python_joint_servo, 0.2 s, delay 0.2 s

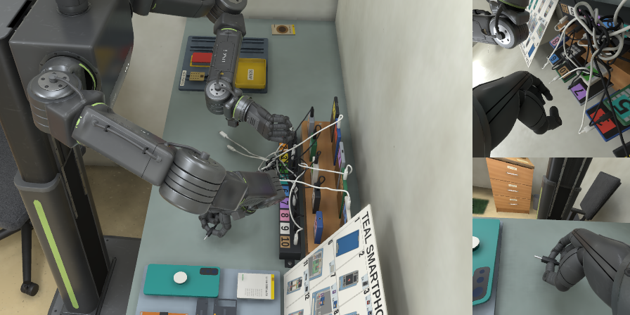R joints 85 29 -130 88 -53 72 82, 349 -183 32, -22 -34 -91, -83 56 0, 0, tips 13 30 90, 16 46 92, 6 38 53, -9 36 47, -19 35 43. L joints 69 34 -109 119 -31 -67 20, 528 32 192, 96 23 -14, -23 97 0, 6, tips 14 -26 90, 15 -53 92, 5 -37 62, -9 -34 55, -18 -32 50. Torso joints 791. Base. Camera 492 -991 1109, -7 70 -71, 99 11 0
right.servo_j([1.486, 0.513, -2.276, 1.535, -0.922, 1.260, 1.426])
right.gripper.move(0.000)
right.move_thumb(0.013, 0.030, 0.090)
right.move_index(0.016, 0.046, 0.092)
right.move_middle(0.006, 0.038, 0.053)
right.move_ring(-0.009, 0.036, 0.047)
right.move_little(-0.019, 0.035, 0.043)
left.servo_j([1.210, 0.602, -1.894, 2.075, -0.537, -1.171, 0.350])
left.gripper.move(0.006)
left.move_thumb(0.014, -0.026, 0.090)
left.move_index(0.015, -0.053, 0.092)
left.move_middle(0.005, -0.037, 0.062)
left.move_ring(-0.009, -0.034, 0.055)
left.move_little(-0.018, -0.032, 0.050)
torso.move(0.791)
base.move(0.000, 0.000, 0.000)

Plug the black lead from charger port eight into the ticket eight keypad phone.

right.servo_j([1.492, 0.530, -2.282, 1.533, -0.930, 1.276, 1.400])
right.move_thumb(0.018, 0.053, 0.074)
right.move_index(0.021, 0.024, 0.073)
right.move_middle(0.006, 0.038, 0.052)
right.move_little(-0.018, 0.035, 0.043)
left.servo_j([1.210, 0.601, -1.894, 2.075, -0.537, -1.172, 0.349])
left.move_index(0.015, -0.053, 0.091)
left.move_little(-0.018, -0.033, 0.049)
